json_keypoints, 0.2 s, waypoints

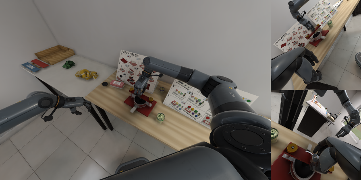R 532 -176 131, 1 1 -100, -50 87 0, 33, tips 17 22 124, 26 71 125, 6 71 124, -13 40 66. L 485 215 133, 1 -2 -100, -34 94 -2, 34, tips 17 -22 124, 26 -72 125, 6 -72 124, -13 -40 66. Base. Camera 127 -21 644, 65 -18 -74, -27 -96 0
{"right": {"points": [530.4, -176.7, 250.9, 544.8, -198.6, 130.9, 518.3, -152.7, 131.0], "thumb": [17.0, 21.7, 123.7], "index": [25.7, 71.2, 125.0], "middle": [5.6, 71.0, 124.1], "ring": [-13.1, 40.0, 66.2]}, "left": {"points": [483.7, 217.0, 252.9, 475.9, 240.4, 132.4, 494.2, 189.9, 133.4], "thumb": [16.9, -21.7, 123.5], "index": [25.8, -71.8, 124.5], "middle": [5.6, -71.8, 124.5], "ring": [-13.1, -40.0, 66.2]}, "base": [0.0, 0.0, 0.000]}

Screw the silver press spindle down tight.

{"right": {"points": [531.4, -175.8, 252.4, 553.0, -190.4, 132.3, 509.3, -160.5, 132.5], "thumb": [17.3, 21.1, 123.8], "index": [25.8, 71.1, 125.0], "middle": [5.6, 70.5, 124.1], "ring": [-13.3, 39.7, 66.5]}, "left": {"points": [484.0, 216.5, 252.8, 475.9, 240.1, 132.4, 493.8, 189.5, 133.2], "thumb": [16.9, -21.2, 123.5], "index": [26.3, -71.8, 124.5], "middle": [5.6, -71.8, 124.8], "ring": [-13.3, -39.9, 65.7]}}
